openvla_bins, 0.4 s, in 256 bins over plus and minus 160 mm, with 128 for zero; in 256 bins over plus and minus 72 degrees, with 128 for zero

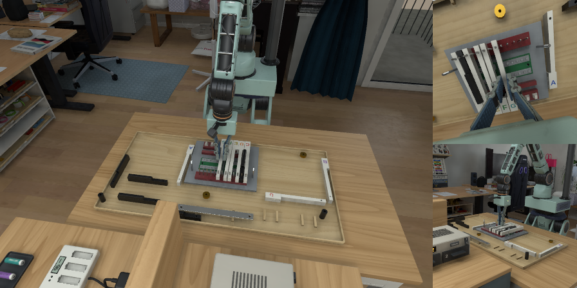R 19 39 1014, 0 74 67, -99 -11 11, 11. Base. Camera 779, 0 -74 -68

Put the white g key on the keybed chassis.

128 128 128 128 128 128 48 128 128 128
